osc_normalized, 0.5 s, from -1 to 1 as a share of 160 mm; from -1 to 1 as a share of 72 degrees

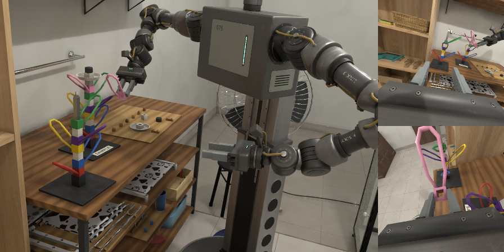R 382 -317 289, 64 51 -58, 61 -80 -3, 28. L 380 236 267, 57 -82 -8, -82 -57 0, 54. Base. Camera 1026 981 703, -57 -75 -35, -81 58 8

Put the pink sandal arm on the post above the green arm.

[0.466, 0.254, 0.377, -0.030, 0.030, 0.012, 1.00, 0.000, 0.000, 0.000, 0.000, 0.000, 0.000, 0.02, 0.000, 0.000, 0.000]
